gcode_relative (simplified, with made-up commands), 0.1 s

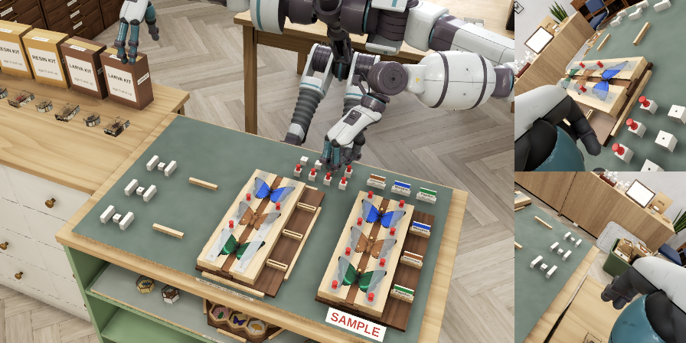R 540 -428 233, 0 0 -100, 100 0 0, 119, tips 21 -14 152, 30 130 154, 6 130 155. L 643 204 69, 13 9 -99, -85 52 -6, 7, tips 24 -38 134, 26 -78 135, 9 -54 92. Base. Camera 1681 392 988, -69 -28 -67, -38 93 0

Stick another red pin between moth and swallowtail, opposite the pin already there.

T2 G91 G1 X-7.2 Y4.4 Z-7.1 A0.0 B-0.6 C-1.0 S7.7
